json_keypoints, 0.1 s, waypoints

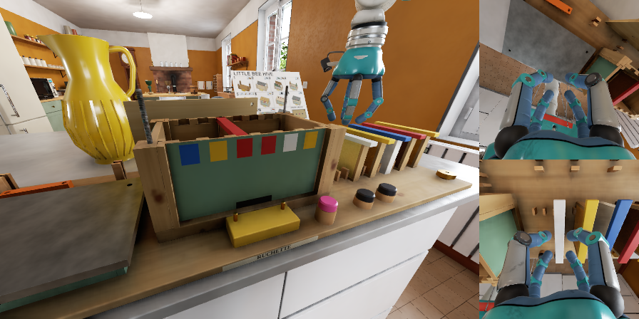R 461 -361 140, 1 0 -100, -68 -73 -1, 36, tips 0 -25 123, 25 0 123, 0 25 123, -25 0 123. L 409 167 260, 1 0 -100, 97 -22 1, 30, tips 0 22 123, 22 0 123, 0 -22 123, -22 0 123. Base. Head -17 24. Camera 165 -27 209, 87 -27 -41, -30 -96 0
{"right": {"points": [460.2, -361.6, 260.4, 480.3, -340.8, 140.6, 441.8, -381.9, 140.2], "thumb": [0.0, -24.8, 123.3], "index": [24.8, 0.0, 122.9], "middle": [0.0, 24.9, 122.9], "ring": [-24.7, 0.0, 123.3]}, "left": {"points": [407.8, 166.8, 379.7, 433.3, 161.8, 259.9, 384.5, 172.9, 259.5], "thumb": [0.0, 21.9, 123.3], "index": [21.6, 0.0, 123.1], "middle": [0.0, -21.6, 123.1], "ring": [-21.5, 0.0, 122.7]}, "base": [0.0, 0.0, 0.000], "head": [-0.300, 0.419]}

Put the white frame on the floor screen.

{"right": {"points": [460.1, -361.5, 258.6, 480.7, -340.2, 138.8, 441.3, -382.2, 138.4], "thumb": [0.0, -26.4, 123.4], "index": [26.4, 0.0, 122.9], "middle": [0.0, 26.5, 122.9], "ring": [-26.4, 0.0, 123.4]}, "left": {"points": [407.5, 166.3, 379.7, 433.2, 161.2, 259.9, 384.2, 172.4, 259.5], "thumb": [0.0, 22.4, 123.2], "index": [22.6, 0.0, 123.2], "middle": [0.0, -22.6, 123.1], "ring": [-21.6, 0.0, 122.7]}, "base": [-0.1, -0.1, 0.001], "head": [-0.298, 0.419]}
